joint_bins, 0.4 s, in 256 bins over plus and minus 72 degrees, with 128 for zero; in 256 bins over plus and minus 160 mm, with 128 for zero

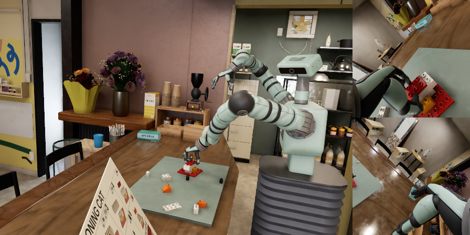R joints 131 65 -81 107 -114 105 -141, 418 -104 421, 0 0 -100, 100 0 0, 81, tips 13 -10 103, 18 89 104, 3 90 105. L joints 102 65 -121 115 47 -39 105, 496 196 56, 3 -6 -100, -98 21 -4, 17, tips 15 -19 90, 14 -58 91, 5 -37 54. Torso joints 312. Base. Camera 216 1400 526, 29 -94 -19, -95 -30 6

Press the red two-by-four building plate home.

129 128 128 127 128 129 127 255 128 128 128 128 128 128 128 128 128 131 128 126 129 128 129 129 4 128 128 128 128 128 128 128 128 128 126 128 128 128
